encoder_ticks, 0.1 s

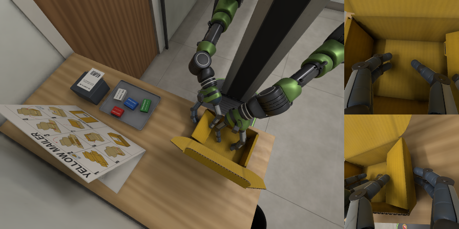R joints -2 -15 96 72 -51 49, 514 -98 51, 72 19 -67, -2 -96 -29, 50, tips 0 -34 145, 12 33 147, -12 34 146. L joints -24 -2 89 28 -48 87, 540 18 23, 58 8 -81, -2 -99 -11, 40, tips 0 29 146, 12 -28 147, -12 -28 146. Torso joints 718. Base. Camera 772 -70 670, -34 -24 -91, -49 87 -5
2021,1882,3141,2871,1471,2602,50,0,-34,145,12,33,147,-12,34,146,1771,2027,3063,2363,1496,3041,40,0,29,146,12,-28,147,-12,-28,146,718,0,0,2048

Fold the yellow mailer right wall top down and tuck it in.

1995,1885,3144,2809,1496,2635,48,0,-35,145,12,28,147,-12,29,146,1765,2037,3033,2346,1499,3049,60,0,48,148,12,-28,147,-12,-28,147,717,0,0,2048
